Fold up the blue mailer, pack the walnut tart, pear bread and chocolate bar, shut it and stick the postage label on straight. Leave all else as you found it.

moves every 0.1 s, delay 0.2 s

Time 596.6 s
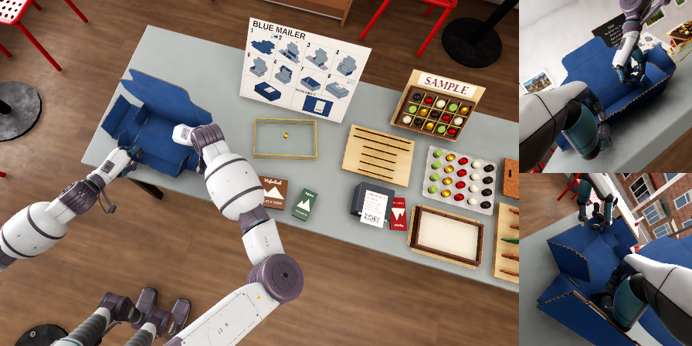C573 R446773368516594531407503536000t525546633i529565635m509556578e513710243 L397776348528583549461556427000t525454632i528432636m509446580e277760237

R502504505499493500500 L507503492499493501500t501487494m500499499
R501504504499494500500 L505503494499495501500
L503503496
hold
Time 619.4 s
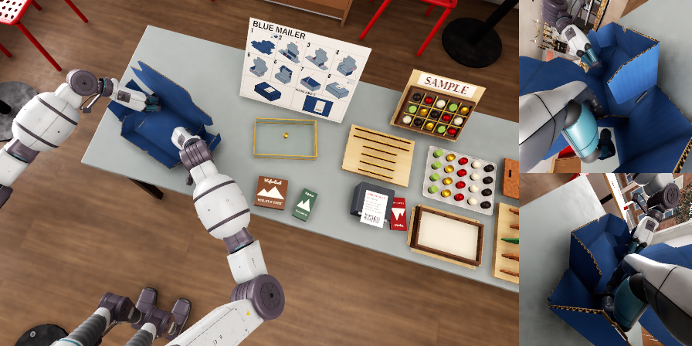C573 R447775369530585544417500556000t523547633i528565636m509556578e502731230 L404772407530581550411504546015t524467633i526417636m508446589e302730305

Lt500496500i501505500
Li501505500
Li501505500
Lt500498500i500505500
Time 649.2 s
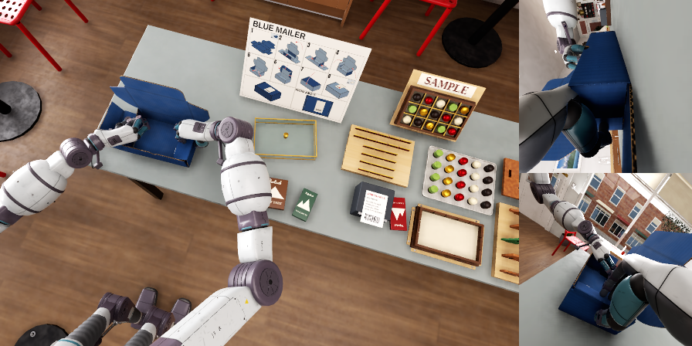C573 R441766363471595512410469531028t522524653i529571654m506574654e501724242 L394771388524540588405528514000t525450633i531432636m508444578e276750265

R501518509494494483500t500506499i500493498m500494499e494481526
R504520509495496485500t500507499i500492498m500494499
R507520509496499488500t500507499i500491498m500494499
R508515506498500494500t500505499m500495499
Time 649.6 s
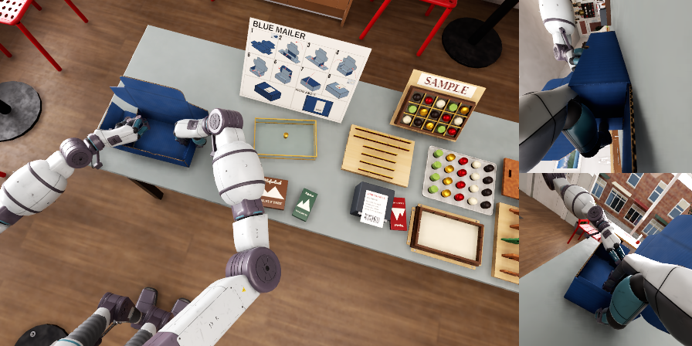C573 R441772365491600503404491526021t522529653i530570654m506571654e498718253 L394771388524540588405528513000t525450633i531432636m508444578e276750265

R507507503500500500500t500504499i500493498
R507503501501500503500t500503499i500493498
R507503500501500504500t500503499
R507503500501500504500t500504499i499492497m501496498
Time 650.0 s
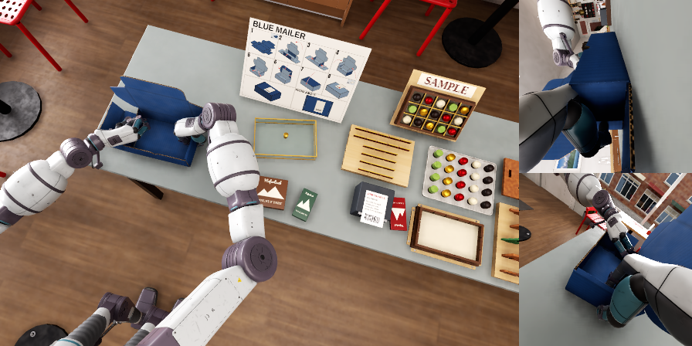C573 R443776366497600501404497526012t522535652i530567654m505568654e497718254 L395771388524540588405528513000t525450633i531432636m508444578e277750265

R507503500501500505500i499491496
R507502500501500505500t500504500m501495498
R507502499501500504500t501508499i499487496m500491498
R507501499501501504500t501508499i499485496
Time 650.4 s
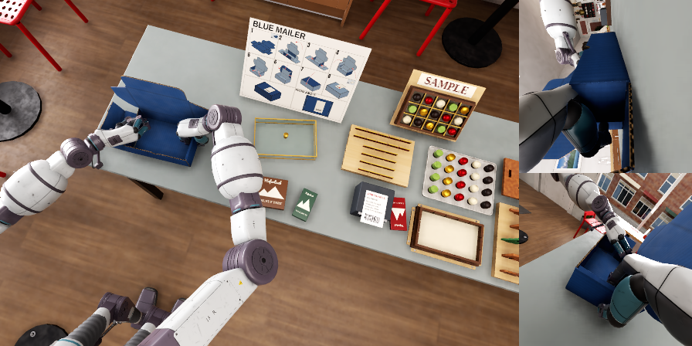C573 R444776366490599503404490526009t522538651i530567654m506568654e498719252 L395771388525540588405528514000t525450633i531432636m508444578e277750265

R507501500501501504500t501508498m500490496
Rt501509498i500484495
R506502500500500501500i500485494
Rt501510498i500485494m501491496
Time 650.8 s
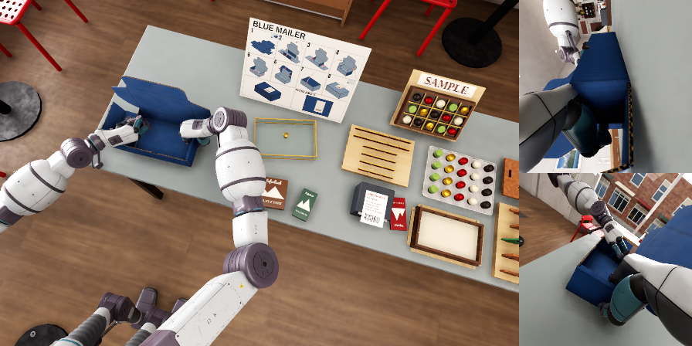C573 R445776366485599504405485526005t522540651i529565655m505565655e498720251 L395771388525540588405528514000t525450633i531432636m508444578e277750265

Rt501510497i499484493
Rt501511497 L501506501504501500500t501490494i499512493
Rt501512496i498483493m501491495 L501505501500502503500t500496498i499504498
Rt501513496m501490495 L500503501495503507500t501500500i501500500e508503501
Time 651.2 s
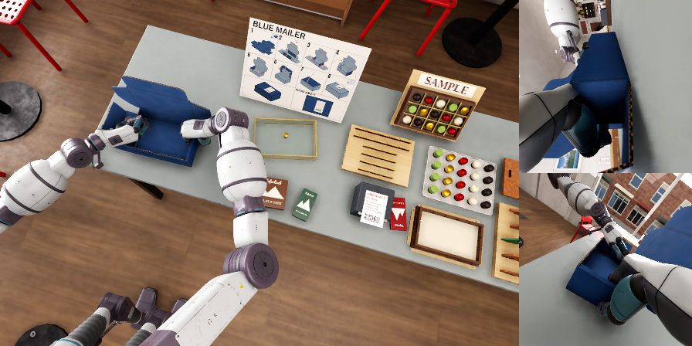C573 R445776366485599504405485526004t522541651i530565655m505565655e498720251 L395771388525540588405528514000t525450633i531432636m508444578e276750266

Ri499482492 L500501502491503509500t501501500i502500500
Rt502515495 L499500502489503510500t501501500i501500499
Rt502513496i500486494m501493496 L499498501488503510500t500502500i500499499
Rt501510497i499489495m501494497 L498494499488503510500t501503499i501497499
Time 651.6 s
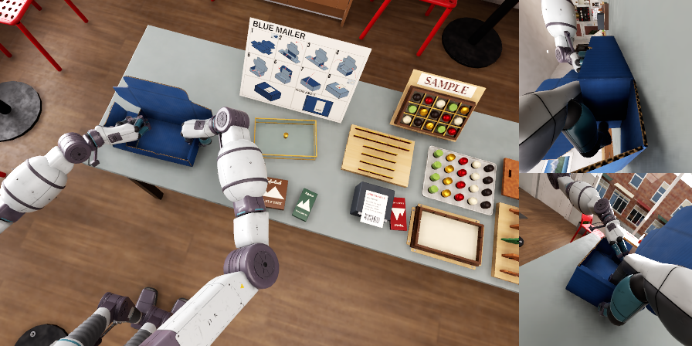C573 R447776366485599504405485526003t522539652i530563655m505563655e498720251 L395772388523554581403518516000t524451633i530430637m508444578e280750268

Rt501509498i499490496m501495497 L498480490t500508499i499493499m500501504
L499466480496501503500t500510500i498491500m500500507
Rt501510497 L501461473492504500500t499511501i497491500m500500507
Rt501513497i498488495m501494497 L503460472486508499500i497495500m500500508e489484517
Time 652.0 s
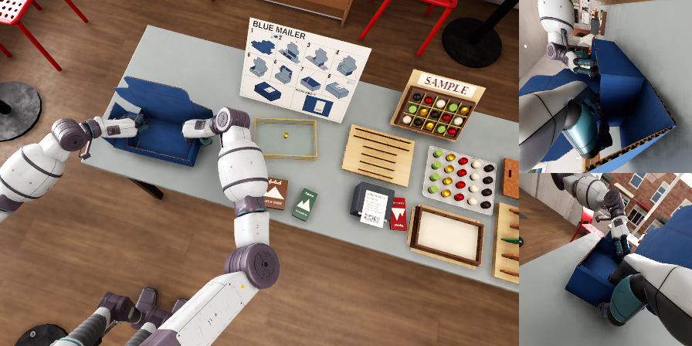C573 R447776366485599504405485526004t522538652i531563655m505563655e498720251 L394765384520564574402510517003t525458633i530424635m508445582e279747273

Rt501510497i499490495m501495497 L507463470481511499500m500500507e493481524
L510467468478513499500t500501500i498500500m500501506e499481527
Ri500490496 L514470467477514499500
L515474468479513498500m500500502
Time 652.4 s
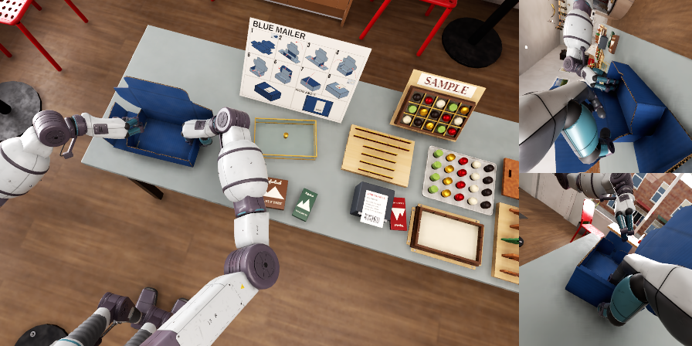C573 R446776366485599504405485526004t522538651i530563654m506563654e498720251 L396751372527577558404515525012t524465634i527419636m508445590e275740281

L511485479486509499500
L504495492
hold
Rt501511497i499489495
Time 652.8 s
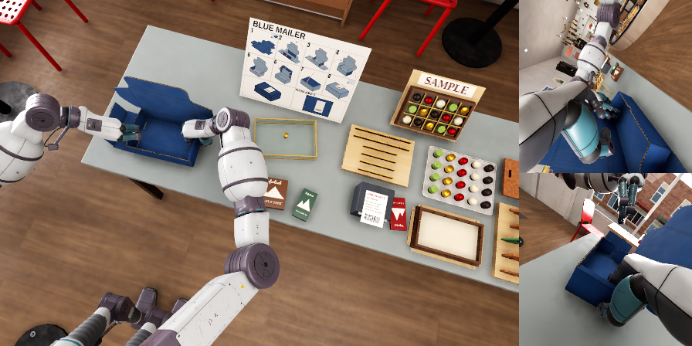C573 R447776366485599504405485526004t522539651i531563654m506563654e498720251 L401743360535588534409522535012t524465633i526419636m508445593e278737287

Rt501510498i499490496 Li500499500
L501501500t516492503i500494503m500501505
Lt544472499i497457510m498488537
Lt558450486i504425499m497436562
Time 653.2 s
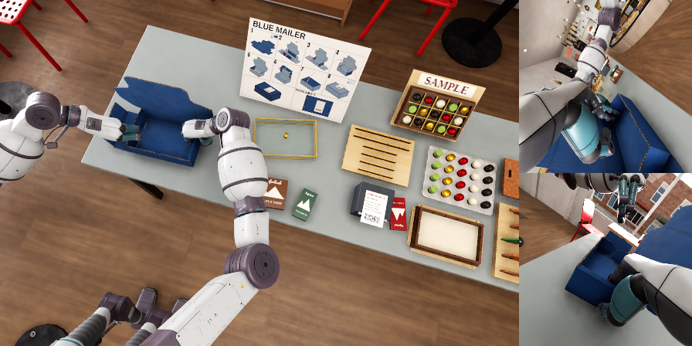C573 R447776366485599504405485526004t522538651i531563654m506563654e498720251 L401743360535588533409523535012t527464634i526417636m508446594e278737287

Lt545434468i506424486m498381538
Lt511433458i510446475m500383499
Lt488451466i510476482
Lt485474480i507495495m501476483
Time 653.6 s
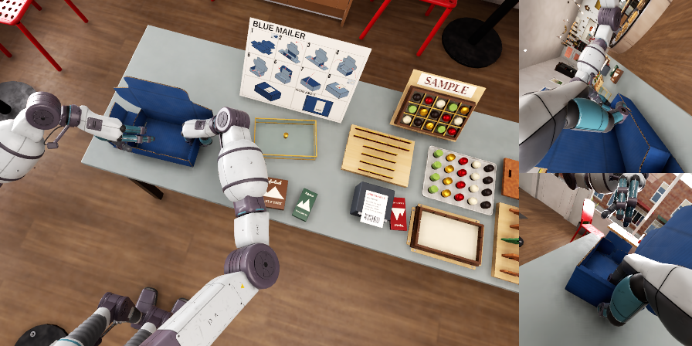C573 R447776366485599504405485526004t522538652i531563654m506563654e498720251 L401743360535588533409523535041t589398609i530333630m506339648e278737287

Li503511508m500494494
Lt501501502i498537517m500520511
L500500500t506505504i497556510m500554516
Lt505506506i497553500m501569507
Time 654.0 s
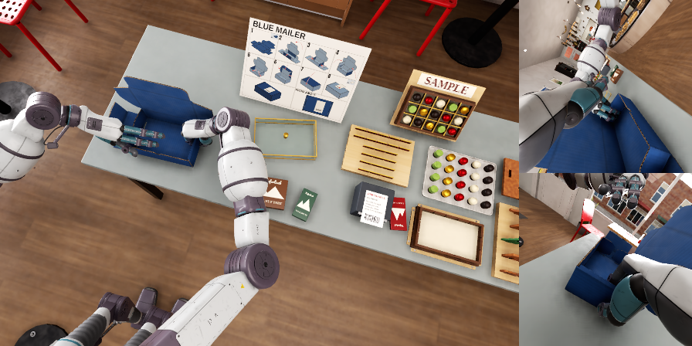C573 R447776366485599504405485526004t522538652i531563654m506563654e498720251 L401743360535588533409523535022t575372590i536340633m506320634e278737287

Lt505507506i499534494m500553494
Lt505505503m500527491
Lt504504503i500508496m500510495
hold
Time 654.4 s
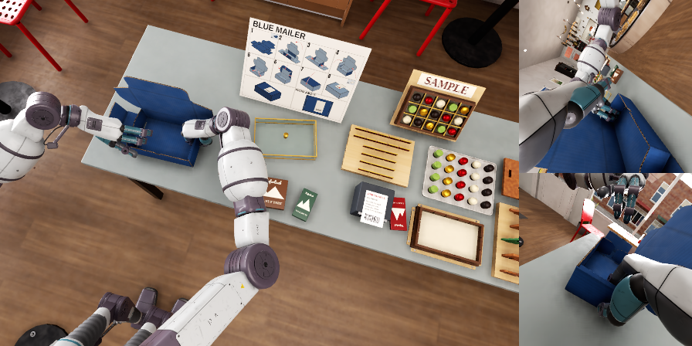C573 R447776366485599504405485526004t522538652i531563654m506563654e498720251 L401743360535588533409523535000t580379597i533394633m507389640e278737287

Rt501512496 L502501500499500500500i499509495m500509497
Rt502514496i498488495m500494497 L511506498497500499500i499517491m500518491
Rt502517495i498486494m500493497 L521511496495501497500m500518491
Rt502515496i499487495 L527514495494501497500i500514490m500516489
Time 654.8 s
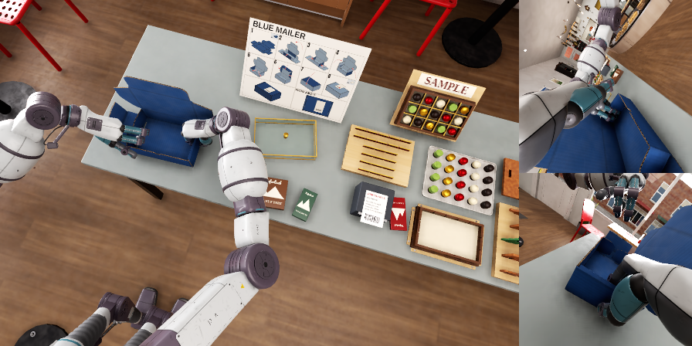C573 R446776366485599504405485526004t522539651i530563654m506563654e498720251 L402744360535588531409524535000t584382599i533406627m507403634e280737288

Rt502516495i500486494m501493496 L528515495494501497500i500512489m500514488
Rt502518494i500485493 L528514495494501497500i500511489m500512487
Rt502522494i498482493m501489496 L527514495495501497500i500510488m500510487
L527514495495501497500i500508488m500508486
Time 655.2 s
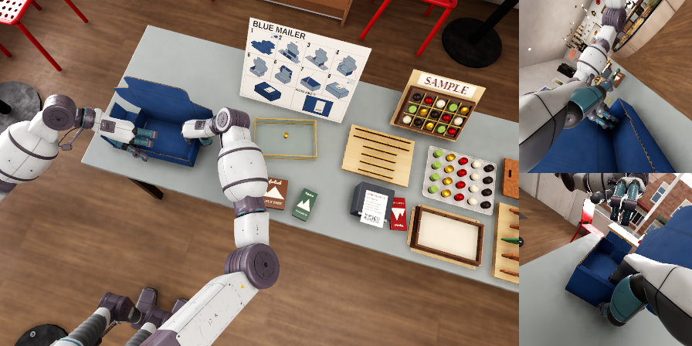C573 R446776366485599504405485526003t522539651i531562654m506563654e498720251 L414750357540589523411531534000t584382599i533424613m507423619e289741288

L527514494494501497500i500507487m500508486
L526514495494501497500i500508487m500509486
L526515496494501497500i501507487m500509485
L527516496494501497500i500505492m500505491
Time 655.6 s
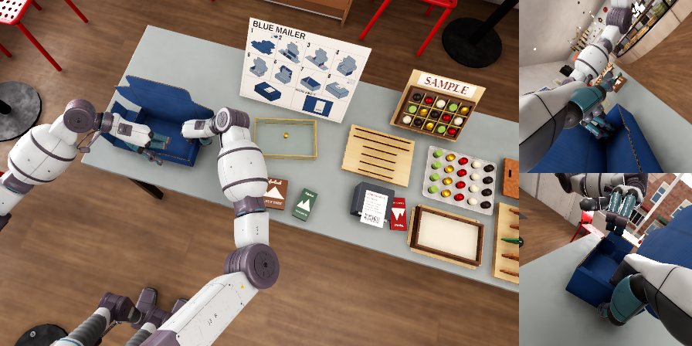C573 R446776366485599504405485526003t521537652i526561654m505561655e498720251 L424755354543589516413536533000t584382599i533433599m507432603e298744288

L527516496495501497500t499500500i499500500m500500501
L526516496495501497500t498499499i499500500m500499500
L525516496494501497500t497499499i500500499m500500499
L525517497494501497500t495498499i500500498m500500498
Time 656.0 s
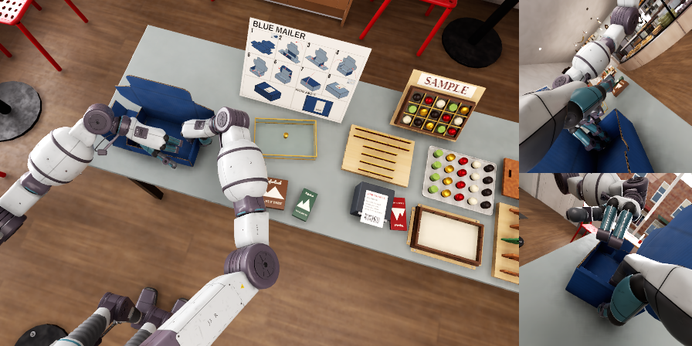C573 R446776366486599504405485526003t521537652i526561654m505561655e498720251 L435761352547588507415543531000t583382599i532438591m507438594e308747287

L524516498495501497500t494497499i500500498m500500498
L515510499t493497499i500500498m500500498
L505504500499500500500i500500497m500501496
Lt496498499i500500497m500500497
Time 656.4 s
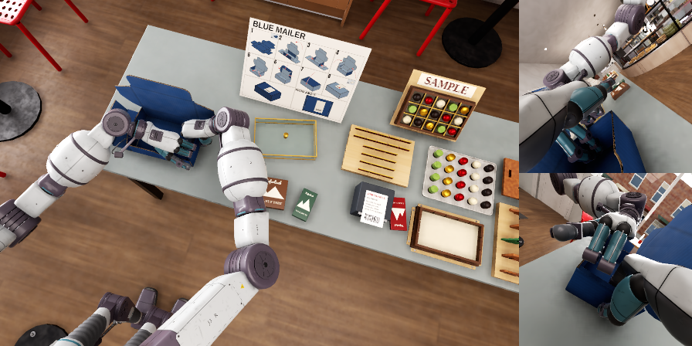C573 R446776366486599504405485526003t521537652i526561654m505561655e498720251 L445768350550586499417548529000t577379597i532438588m507437592e317749287

Lt497499499i500500497m500500497
Li501500497m500500497
Li501500497m500500497
Lt499500500i500500497m500500497
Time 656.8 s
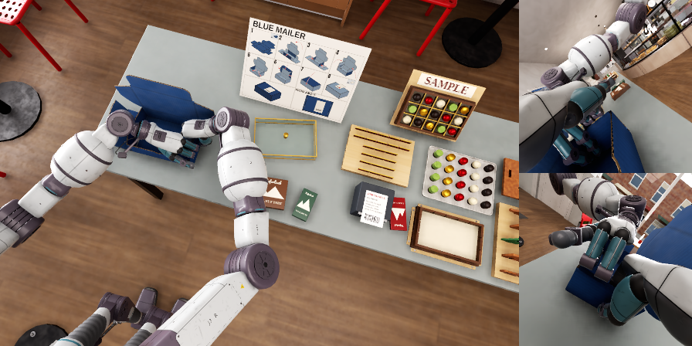C573 R446776366486599504405485526003t521537652i526561654m505561655e498720251 L446768350550587499417548528000t572377596i532438584m507438587e317749287

Li500500497m500500497
L501502500i500500497m500500497
L505509501501501500500i500500497m500500497
L508516501i500500497m500500497
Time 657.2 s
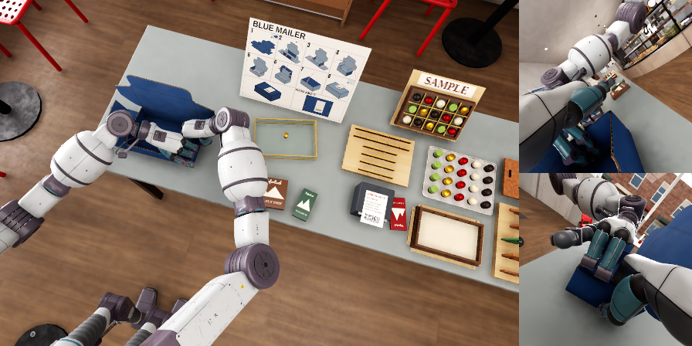C573 R446776366486599504405485526003t521537652i526561654m505561655e498720251 L446768350550587499417548528000t571377596i533438581m507438584e317749287

Rt502524492m501492495 L506516501m500500497
L502514501i500500497m500500497
L500518501
L500522501m500500497
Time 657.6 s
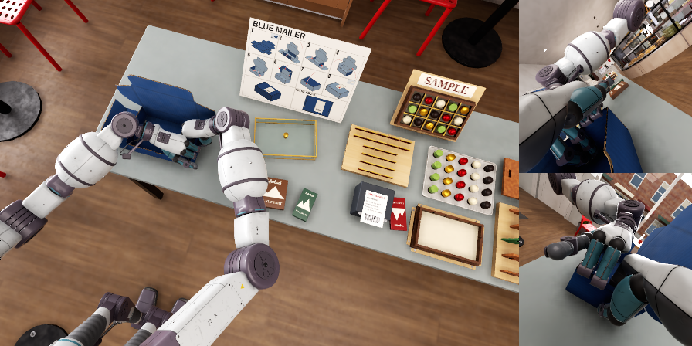C573 R446776366486599504405485526003t520537652i526561654m505561655e498720251 L448771350551586499418548530000t571377596i533438578m507438581e319749286

L500527501i500500497m500500497
L500530501
Lm500500497
hold
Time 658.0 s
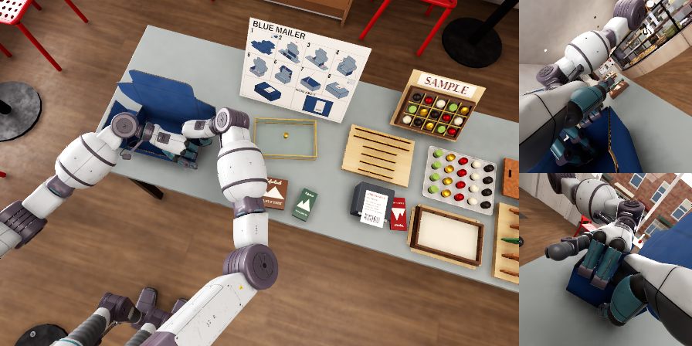C573 R446776365486599504405485526003t520538652i526561654m505562655e498720251 L448771350551586499418549529000t571377596i533439577m507439580e320749286

Ri503482492 Li500500497m500500497
hold
R500501502 L500528501m500499497
Ri500485494 L500519502m500499497
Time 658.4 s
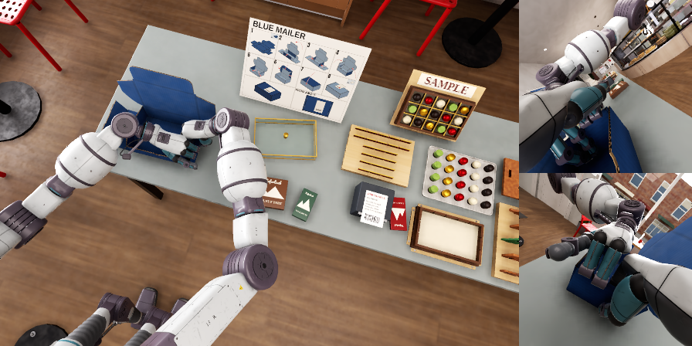C573 R446776366486599504405486526003t520538652i529562654m505562655e498720251 L448772350550587499417548529000t571377596i533439576m507440578e320749287

Ri499487495 L500508502i500499497
L500497502m500499497
Rt503523493i497489496 L498485502i500499497m500499497
Ri498487495 L491466503500499498500i501499497m500499497
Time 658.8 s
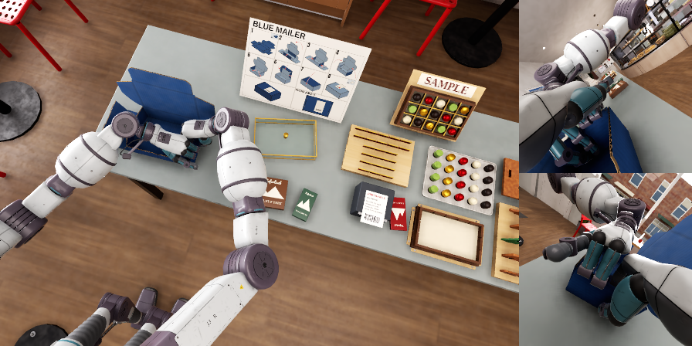C573 R446776366486599504405486526003t521538652i532562655m505562655e498720251 L448772350549587498417547529000t571377596i532440576m507440577e319749287

L482453503498498499500i501499497m500499497
L474452504497497500500m500499497
Rt503517495i498490496m501493496 L469456505497497500500i500499497m500499497
Rt503516496 L462466509497497499500i500499497m500499497
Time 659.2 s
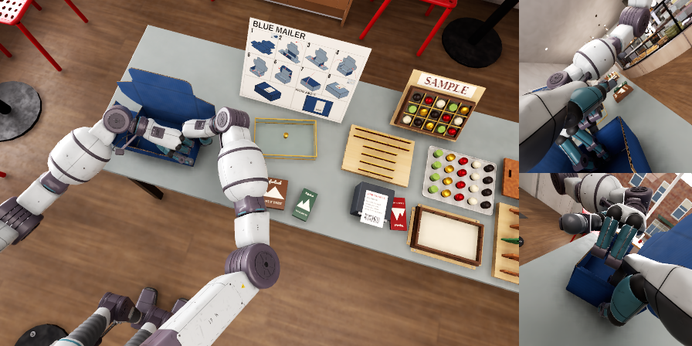C573 R446776366486599504405485526003t521538652i531562655m505562655e498720251 L443757351550587499416548527000t571377596i533441574m507441576e313746290

L455477513497497499500i500499497m500499497
L450489516496497500500i500499497m501499497
L448496517496497500500i500499497m501499497
L447501518497497500500m500499497
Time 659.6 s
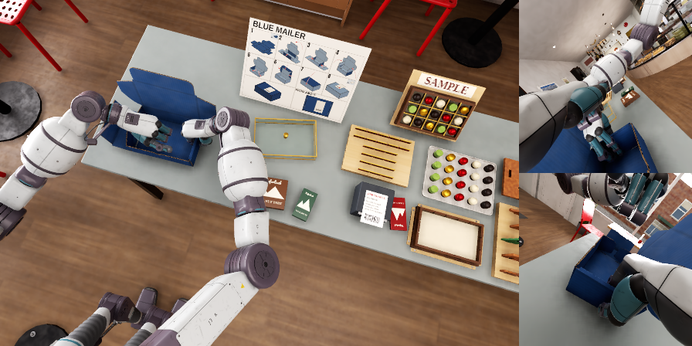C573 R446776366485599504405485526004t520538652i529562654m505562655e498720251 L423743357550587498415549520000t571377596i533442572m507442573e300742291

L447502518497497500500m500499497
L447502518497497501500m500499497
L448502518497496501500m500499497
L448502518497496501500m500499497
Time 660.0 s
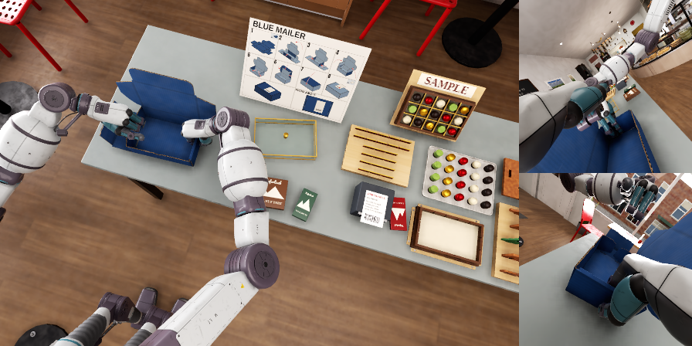C573 R446776366485599504405485526004t520538652i529562654m505562655e498720251 L404742364550586497415550515000t571377596i533443571m507443571e287740289

L451502517497497500500m500499497
L469501511m500499497
L489502504m500499497
Rt504518495 L501502500499500501500m500499497
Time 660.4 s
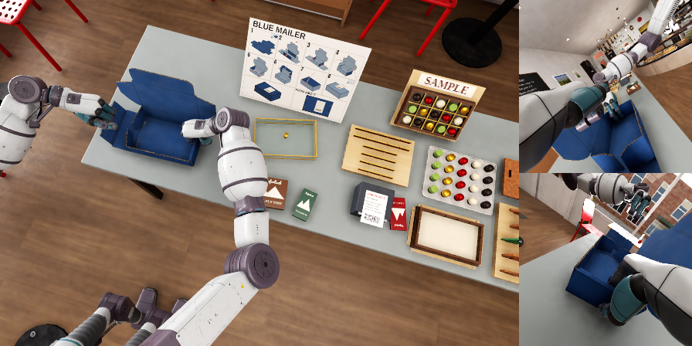C573 R446776366486599504405485526004t520538652i529561654m505562655e498720251 L383742371551586496414551508000t571377596i533443571m507444569e278737287

hold
hold
hold
hold
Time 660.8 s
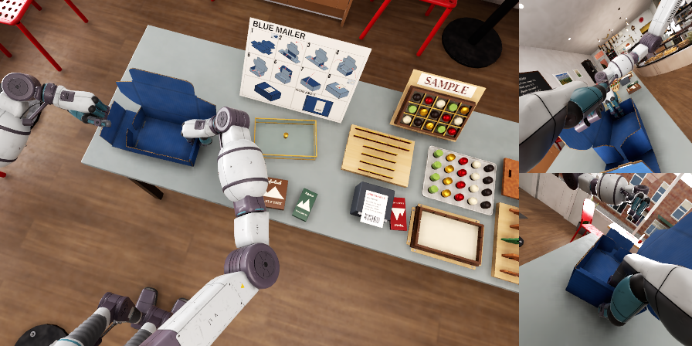C573 R446776366485599504405485526004t520538652i529562654m505562655e498720251 L383743372550586495414550508000t571377596i533443571m507445567e278737287

Lt503502502i500503500m500499498
Lt518522516i499516522m500506510
Lt518560541i497505560m500501551
Lt487599554i497462582m499457584
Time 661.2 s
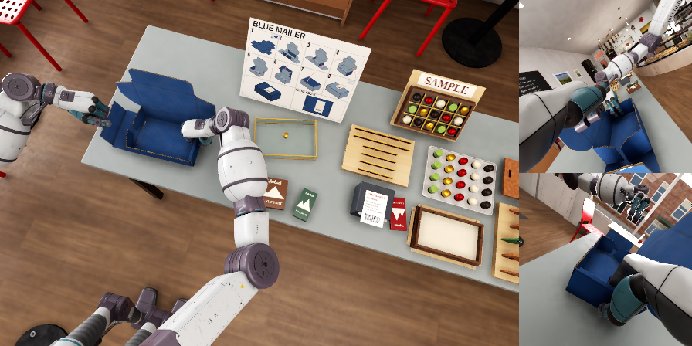C573 R446776366486599504405485526004t520538652i529562654m505562655e498720251 L383743372550587495414550508000t572378597i533444571m507446566e278737287

Rt505518495 Lt441611541i499419562m498423574
Lt437580519m498423538
Lt459542501i499456499
Lt483516496i500483495m500484499
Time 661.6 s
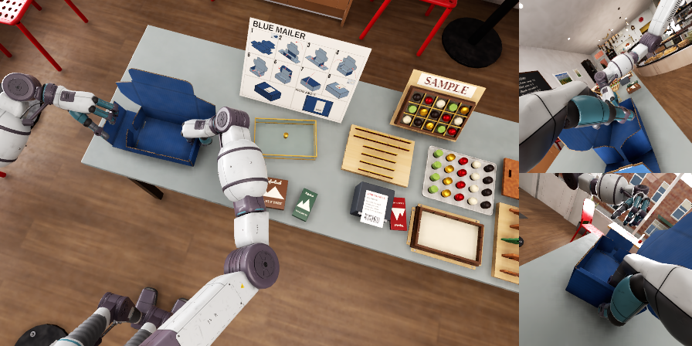C573 R446776366486599504405485526004t520538652i529562654m505562655e498720251 L383743372550587495414550508066t553485656i530399658m506398654e278737287

Lt492508497
Rt506519495m501492496
Rt506522493i500489495m501491495 Lt497503499m500499500
Rt506524492i500487495
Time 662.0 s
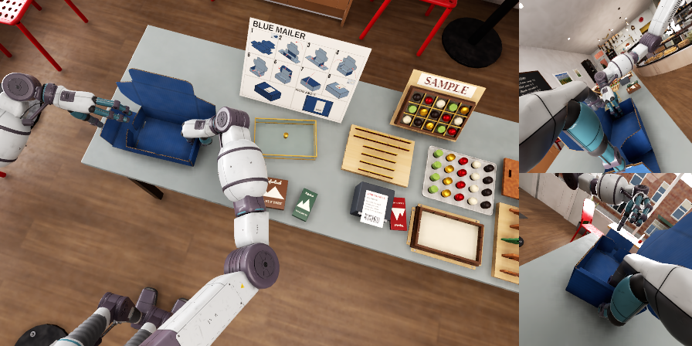C573 R446776366486599504405485526004t520538652i529562654m505562655e498720251 L383743372550587495414550508119t523512652i530376655m506370654e278737287

Rt506525492i500486495m502490495 L499500500t499495501i500497499m500502500
R500502500500500500500t506524492i499487495 L493499510500500499500t500491501i500500499m500505500
R499502500500501498500 L484498523500500497500t500492501i500501499m500506500
R499502500499502497500t505524492m501489494 L479502530500500496500i500500499m500506500
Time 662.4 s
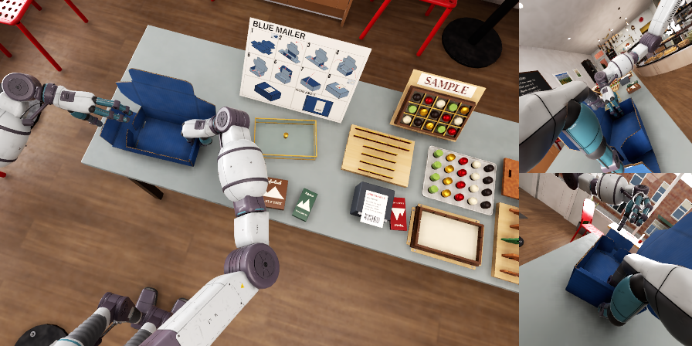C573 R446776366486599504405485526003t521539652i532562655m506563656e498720251 L382743373550586496414550508115t521509653i529377656m506372654e279736288

R499502500499502496500 L479511530499500496500m500505500
R499502500499502496500 L485523521499501497500
R499502500499502496500 L491531511500500497500i501494498
L497527502500500498500t500496501i501493498
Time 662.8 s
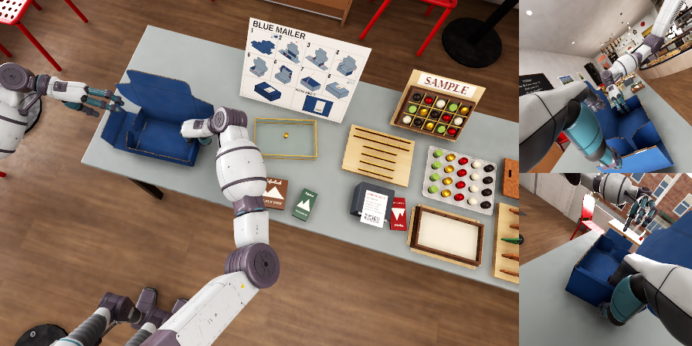C573 R446776366491600503405490528003t521539652i531562655m506563656e499719251 L375745384555583494417555508105t521505653i529382657m506378654e282735292

Lt500499500i501490497
Li500494498
Rt507524492m501488493 L500500500i500497498
L500502500t500501500
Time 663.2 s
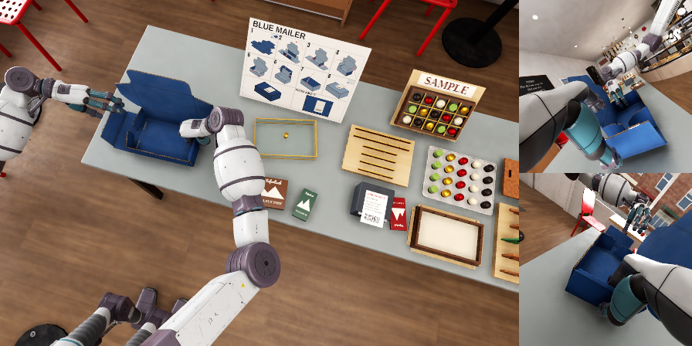C573 R446776366493600503405493529003t521538652i531562655m506563656e499719251 L373753385557582494419558508104t522503653i530379656m506379654e284736291

L501510499i500497498
L503521497500499500500i500495498
Rm502490494 L505529494i500495498
L506530494500499500500t500497501i500492498m500502500
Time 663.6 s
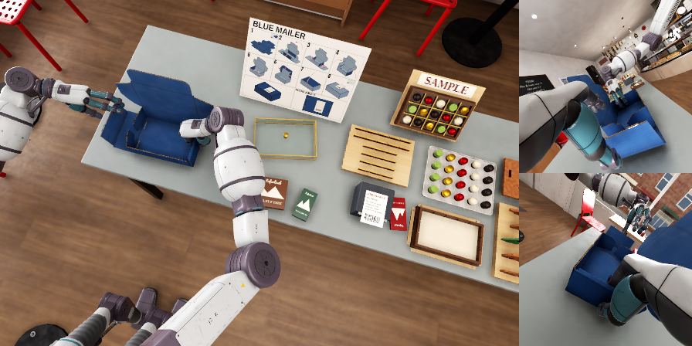C573 R446776366493600502405493529003t521538652i531562655m505562655e499719251 L374757384557582494418557508104t521505653i530382657m506379654e285738290

L511527494500498500500t500493502i500495499m500503501e504508492
L517523494t500492501
L519515494501499501500t500493501i500501500m500502500
L517508495t500494501i500502501m500502500
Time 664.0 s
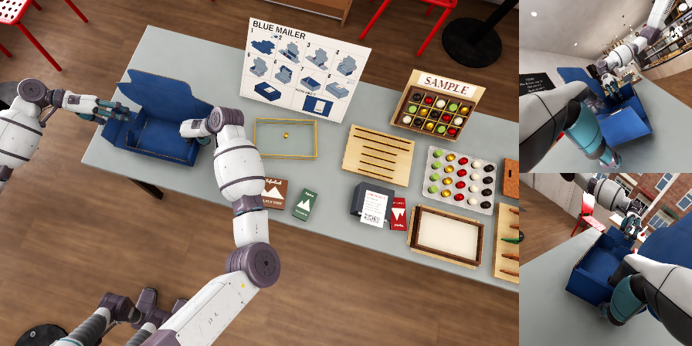C573 R446776366493600502405493529003t521538652i531562655m505563655e499719251 L377768382557582495418557506101t522501654i530377656m506381655e287741287

L511500497500500500500t500509499i500496499m500498500
Rt507524492m501488494 L507496499499500498500t500511498i500501499
L505492500500500497500t500507499i500496499m500501500
L506489499500500496500t500498500i500499500m500501500
